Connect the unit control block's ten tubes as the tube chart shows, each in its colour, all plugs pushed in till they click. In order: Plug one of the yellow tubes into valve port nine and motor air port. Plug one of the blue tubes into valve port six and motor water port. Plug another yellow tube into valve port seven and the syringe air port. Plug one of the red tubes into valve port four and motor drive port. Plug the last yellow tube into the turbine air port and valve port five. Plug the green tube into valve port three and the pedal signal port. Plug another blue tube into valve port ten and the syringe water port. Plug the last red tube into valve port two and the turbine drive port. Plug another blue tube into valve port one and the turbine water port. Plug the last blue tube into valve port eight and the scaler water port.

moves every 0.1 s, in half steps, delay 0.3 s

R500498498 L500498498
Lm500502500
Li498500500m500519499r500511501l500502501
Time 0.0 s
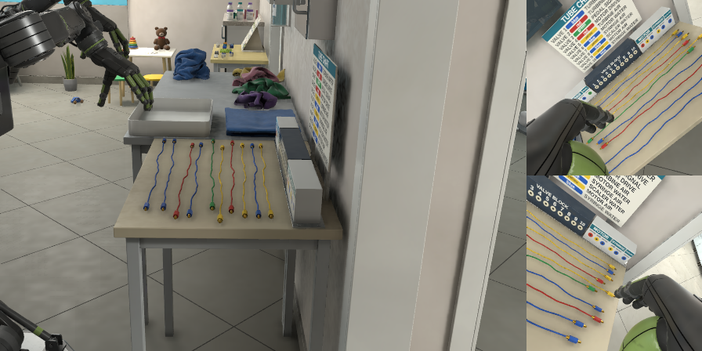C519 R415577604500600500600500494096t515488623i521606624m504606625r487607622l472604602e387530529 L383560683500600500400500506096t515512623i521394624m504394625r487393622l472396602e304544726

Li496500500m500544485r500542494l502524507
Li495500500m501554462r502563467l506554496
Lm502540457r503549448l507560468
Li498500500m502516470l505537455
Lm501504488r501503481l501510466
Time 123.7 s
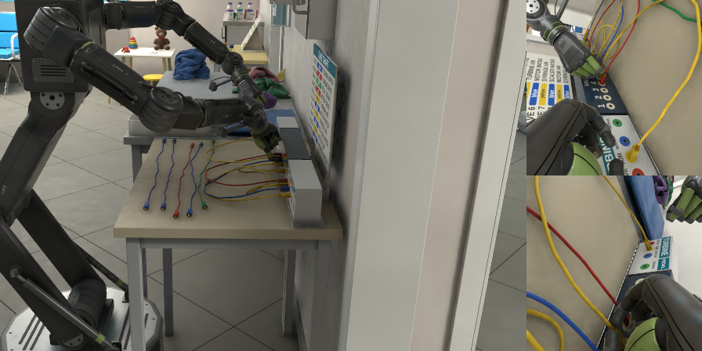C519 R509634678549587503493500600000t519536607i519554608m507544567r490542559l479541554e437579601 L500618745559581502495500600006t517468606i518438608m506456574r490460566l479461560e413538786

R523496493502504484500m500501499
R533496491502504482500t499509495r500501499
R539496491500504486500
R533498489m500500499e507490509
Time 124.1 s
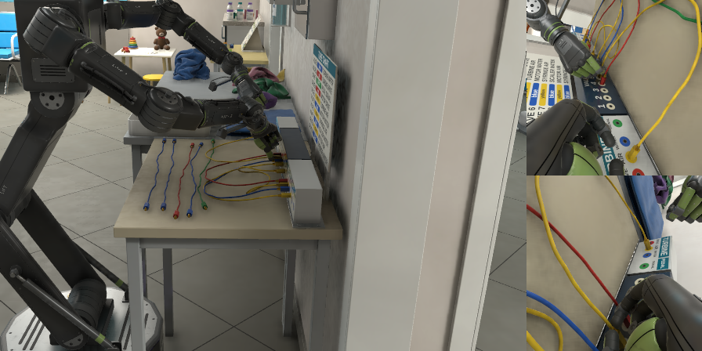C519 R509634678552586504493500600000t519536607i519554608m507544564r490543557l478541551e437579601 L500618745559581502495500600006t517468606i518438608m506456574r490460566l479461560e413538786

R531498488
R515500492499504496500
R501500494
R493500495500504498500
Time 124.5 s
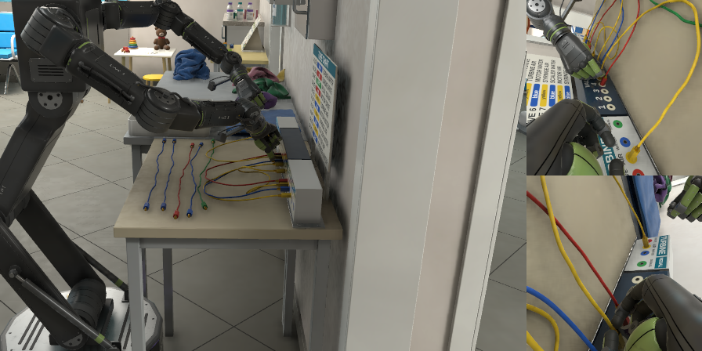C519 R510634678557582504493500600000t520535606i519554607m507545563r490543556l478542551e436579601 L499617745559581502495500600006t517468606i518438608m506456574r490460566l479461560e413538786

R487500496
hold
Rt500508496i502493496r500500499
Rt501509496i502492496
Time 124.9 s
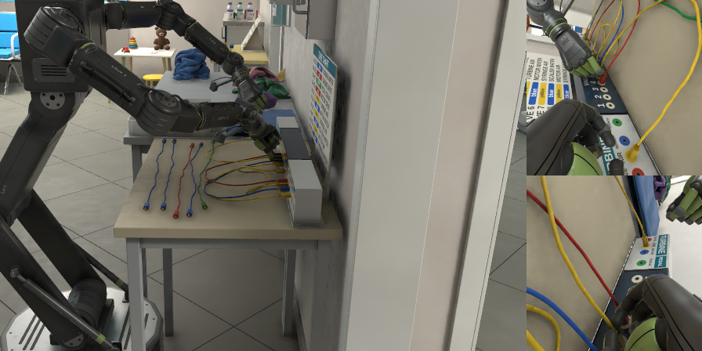C519 R510634678559581503495500600000t519536607i519554608m507545562r490543556l478542551e436580599 L501618745559581502495500600006t517468606i518438608m506456574r490460566l479461560e413538786

Rt501509495
hold
R494498499t501506497i499496497m500499503r500499502l500499501
Rt501500499i498503499m500498507r500499504l501499503
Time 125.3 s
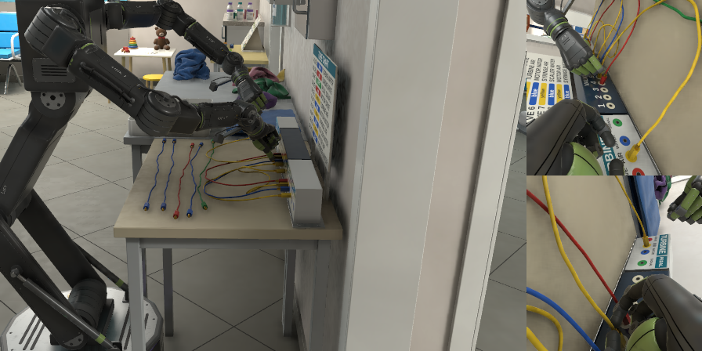C519 R509634678559581503495500600000t517537607i521553608m507545562r490543556l478542551e435580598 L501618745559581502495500600006t517468606i518438608m506456574r490460566l479461560e413538786

Rt501496501i498508500m500500508r500498508l501497506
Rt501495501i499508500m500500509r500499505l501498507
Rt500496500i499508501
Ri499506500m499500502r500500502
Ri499505500m499500500l500500501 L500498498
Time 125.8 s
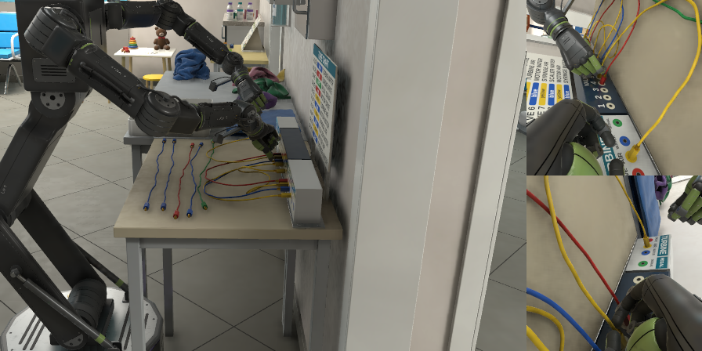C519 R509634678559581503495500600000t517536607i519556607m507543569r490541560l479540554e435580598 L500618745559581502495500600006t517468606i518438608m506456574r490460566l479461560e412538786

Rr500500502
R496490499i499502501
R492482497r500499501
R487474492500508500500i500499501r500499501 L492494497500492500500
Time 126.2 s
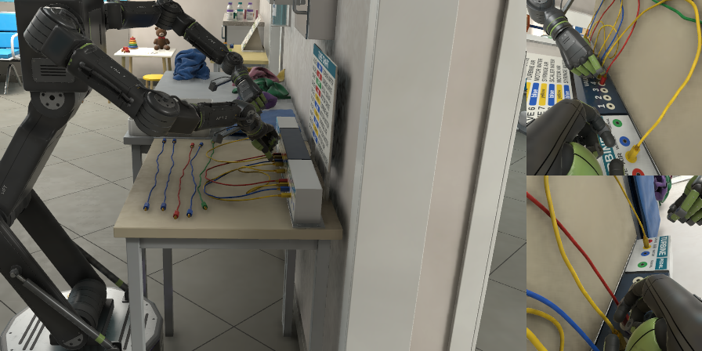C519 R509634678559581503495500600007t517532607i518563607m506544574r490541564l479539559e435580598 L500618745559581502495500600006t517468606i518438608m506456574r490460566l479461560e413538786

R479472483500516500500i500497500 L482490498500482500500
R467470468500526500500 L471488498500472500500
R463472451500534502500 L465490497500466500500
R463476438502538502500 L463494497500462500500
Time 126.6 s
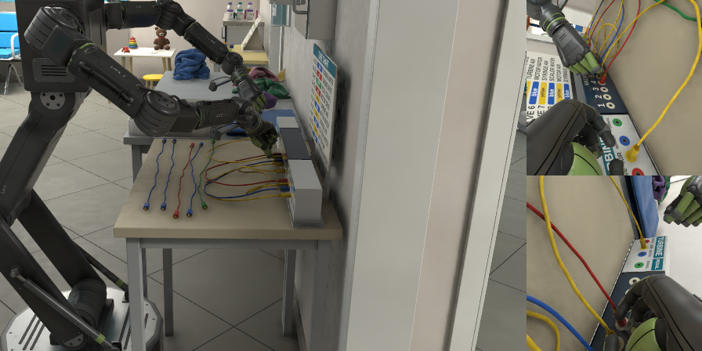C519 R507631677559581501498500600008t517532607i517565608m506544574r490540566l479539559e435580596 L500618745559581504493500600006t517468606i518438608m506456574r490460566l479461560e412537786

R467482432502538500500 L465498497500462500500
R468488432500538500500 L465500497498462500500e498476498
R470492431500538502500i500499500 L466502499498462502500e494494503
R470494431500536502500 L462506501500462502500e491508507
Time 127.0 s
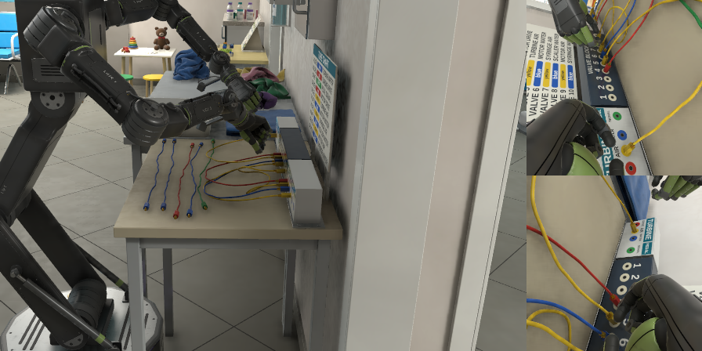C519 R500625667557582489521499598007t517532607i518563608m506543574r490540566l479539559e429584587 L493617745556581517469501595006t517468606i518438608m506456574r490460566l479461560e409529788

R470496431500536502500 L464506499500462500500e489524510
R470498431500538502500 L466508499500462500500e487536512
R470500429498538500500 L466508499500462502500e487540512
R470502429498536500500 L466508499500462500500e493542507
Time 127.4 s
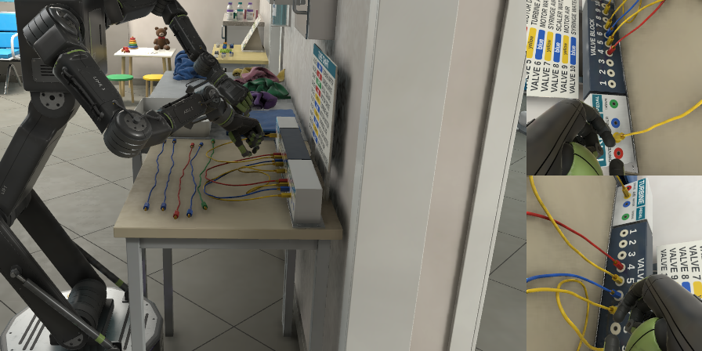C519 R493623652551582474547499588006t517532607i518563608m506543574r490540566l479539559e420588579 L485618746548582532443501582006t517468606i518438608m506456574r490460566l479461560e408527789

R472504429500536502500e482506488 L466510499500462500500e498544502
R472502431500538502500e468508484 L467510498500462500500e502544498
R472504431500536500500 L467510498500462500500e502544498
R472506429500536500500 L467512498500462500500
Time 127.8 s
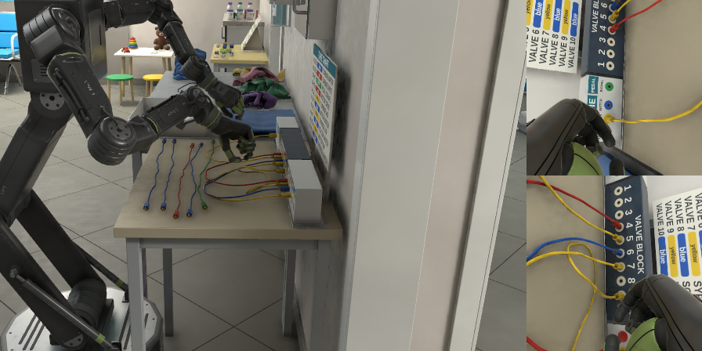C519 R487623636541582461570499572006t517532607i518563608m506543574r490540566l479539559e413591573 L477620746536582544422501562006t517468606i518438608m506456574r490460566l479461560e405535791

R472508429500538502500 L468514500500462502500
R472508431500538502500 L469514498500462500500
R472510431498538502500 L469516498500462500500
R471512433498536502500 L470516500498462502500
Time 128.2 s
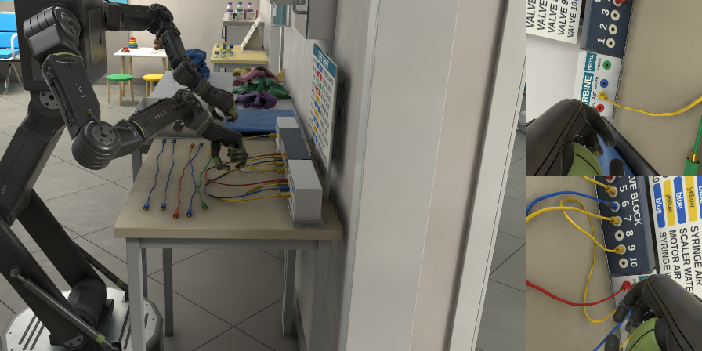C519 R480624620529583452587499550006t517532607i518563608m506543574r490540566l479539559e405592568 L470623747522583551407501537006t517468606i518438608m506456574r490460566l479461560e406544790

R469514436500536500500 L472516500498462502500e525520478
R473516451500530500500 L476516499500470500500e525518476
R480516468500520500500 L484512500502478500500
R488510485500510500500 L492506501
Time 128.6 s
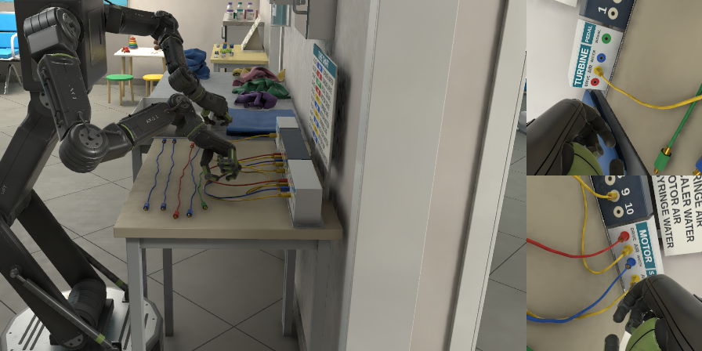C519 R474627605513584447597500523006t517532607i518563608m506543574r490540566l479539559e399593565 L462627747505584554400500509006t517468606i518438608m506456574r490460566l479461560e410550786

hold
L498498500500500500500
hold
hold
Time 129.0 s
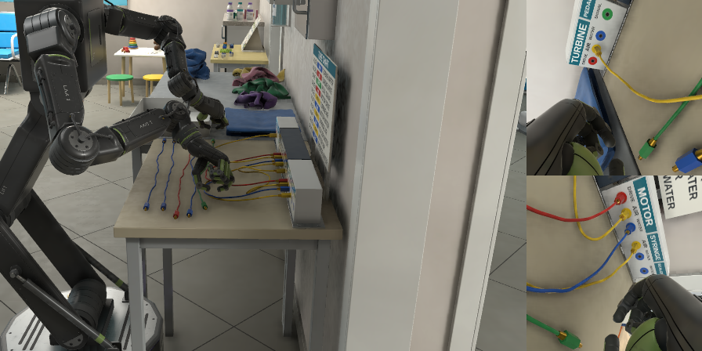C519 R469630597504584446600500507006t517532607i518563608m506543574r490540566l479539559e395593563 L459630747496584555400500492006t517468606i518438608m506456574r490460566l479461560e414553783

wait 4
R484514512500490500500 L501516490
R471532522500480500500 L502532482
R467540525500474500500 L501538478
R469538522500476500500 L502536482
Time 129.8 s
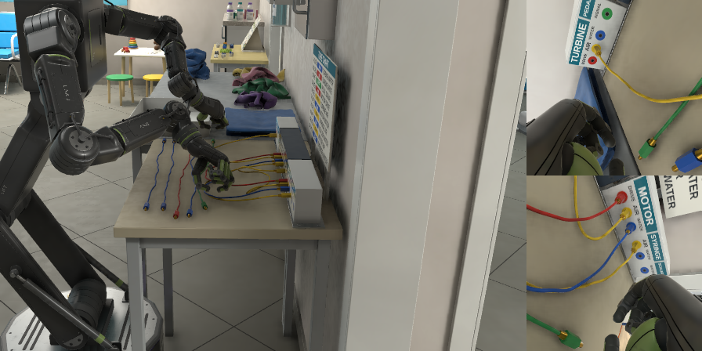C519 R469630598504584446600500507006t517532607i518563608m506543574r490540566l479539559e395594563 L459630747496584555400500492006t517468606i518438608m506456574r490460566l479461560e414553783

R480532513500486500500 L500532488
R493524505 L497524496498500500500
R498516500 L498516500
R500512500500500500500 L498510502
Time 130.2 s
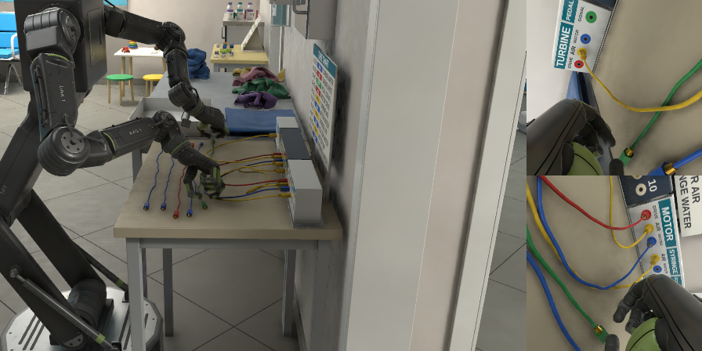C519 R463638603513584447597500524006t517532607i518563608m506543574r490540566l479539559e389594561 L459638743496583555400500492006t517468606i518438608m506456574r490460566l479461560e417558778

L498504500
L498502498
hold
Lt501499500
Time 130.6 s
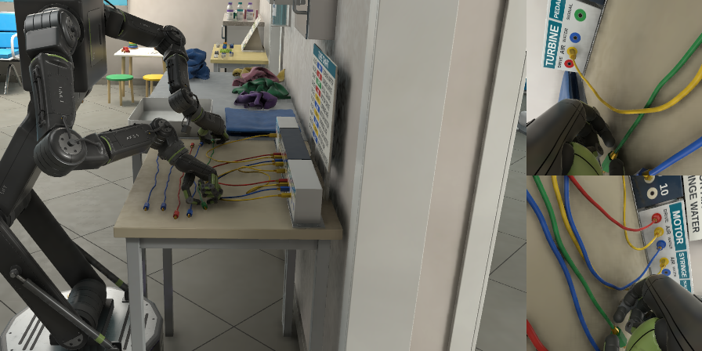C519 R463642603514584447597500526006t517532606i518562607m506543574r490540566l479539559e388594561 L459642743496584554400500492006t517468606i518438607m506456574r490460566l479461560e417561777

hold
R496504503
R494502503t501505500i501496501 Lt500495500i500504501
hold
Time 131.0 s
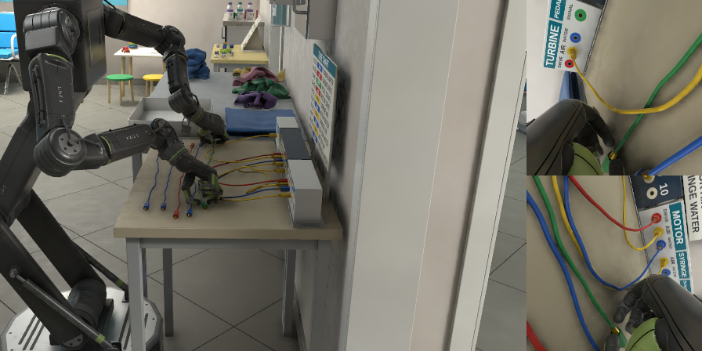C519 R463642603514584447597500526006t517532606i518562607m506543574r490540566l479539559e388594561 L459642743496584554400500492006t517468606i518438607m506456574r490460566l479461560e417561777

Rt500504500i500495500 Li500505500
Ri500495500 Li500505500
Rt500501500i500495500 Lt500501499i500502499
Rt500501500 Lt501499498i501504498m500500497r500500498l500500498
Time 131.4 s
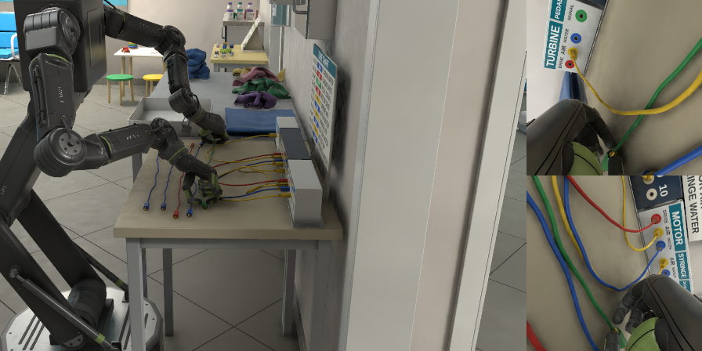C519 R463642604514584448597500526001t518536606i519559608m506543574r490540566l479539559e388595561 L460642743496584554400500492001t517464606i518440608m506456574r490460566l479461560e417561777

Rt500497500 Lt501496497i501505497r500500497l501500497
Rt500500499i500498499 Lt501495498i501506498m500500497r500500497
Rt501503498i501496498m500500498r500500498l500501498 Lm500500497r500500497l501499497
Rt501506497i501494497m501500497r500500497l501500497 Lm500500497r500500497
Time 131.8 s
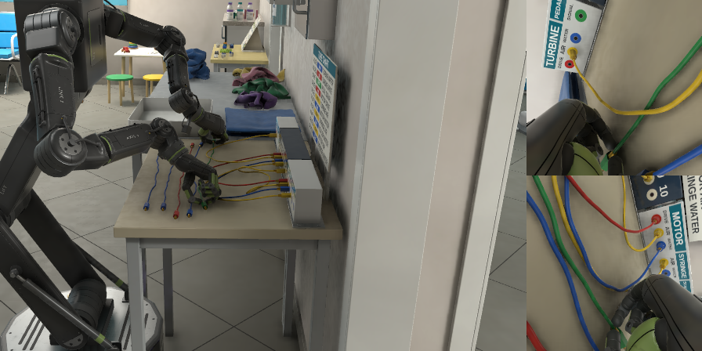C519 R463642604514584448597500526000t517537607i519556608m506543574r490540566l479539559e388595561 L460642743496584554400500492000t517464605i519443607m506456572r490460565l479461559e417561777

Rm501500497l501500497 Lt501496499i501504499m500500497r500500497l500500498
R497502496m500500497r500500497l501501497 L496500503m500500497r500500497l500500498
R497502494m500500497r500500497l501500498 L495502505i501505498m500500497l500500498
Rm500500497r500500497l500500498 L495502505t500496498m500500497r500499497l500499498
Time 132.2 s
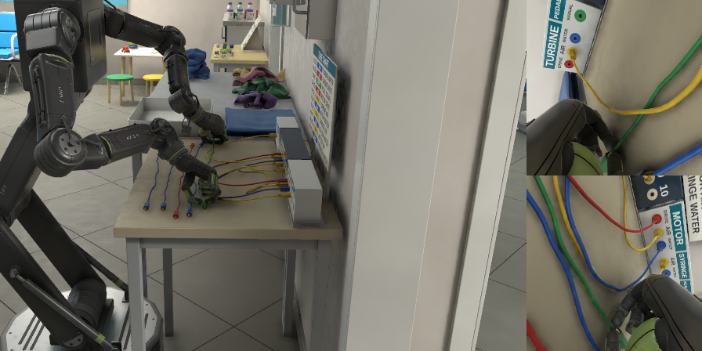C519 R463642604514584448597500526000t517536606i519555607m506543571r490540564l479539557e388595561 L460642743496584554400500492000t518462605i519444606m506456569r490460561l479460555e417561777

Rm500500497r500500497l500500498 Lm500500497l500499498
Lm500499498
Rm500500497r500501498l500501498 Lr499499499l500499499
R497500496498500500500 L496500503502500500500
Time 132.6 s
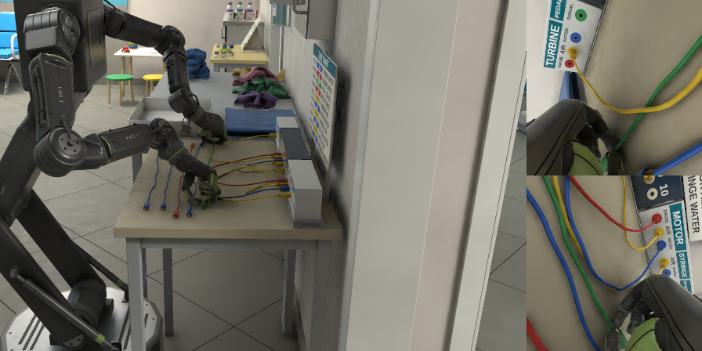C519 R463642604514584448597500526000t517536606i519555607m507544567r491540560l479540554e388594561 L460642743496584554400500492000t518462605i519444607m506456564r490459557l479459552e417561777

R498492498492496499500 L494490501508504501500e509492495
R494482499485492496500i501496498m500501498r499501498l500501499 L490478499516508502500i500504499r500499499
R484470500477488493500t500504498i501497498 L477468495524514501500t500497499
R470464502472482490500t500502499i500498499m500501500r499502499 L460464491528518500500t500499500i500502500r500499501
R452470506479476491500m500500503r500501502l500500501e486480474 L438472490522522499500m500500502r500500502l501501502
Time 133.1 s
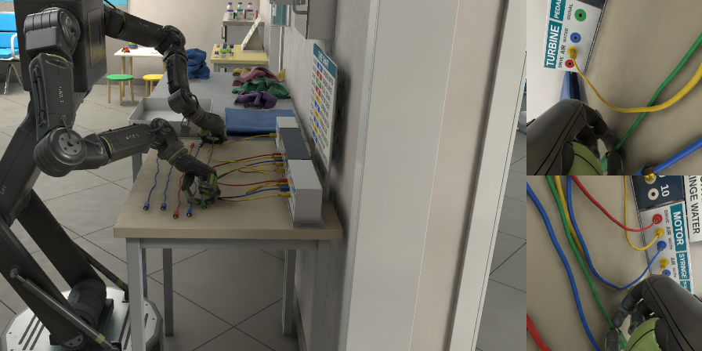C519 R463641604516582445596500528000t518536606i519555607m507544564r491541558l479541552e388594561 L459641743497582557400500494000t518462605i519445607m506455563r490458556l478458551e419560776

R441480510487470496500l500499502 L428482488514526498500t500498499m500500503r500501503
R457482522492466501500m500499503 L449484483506526501500t500497499i501503499
R482482533495464505500t500503499m500500501 L481484478500524502500i501504498m500500501e486502514
R502484542495464509500t500502499 L503482479498524502500r500499499e478502519
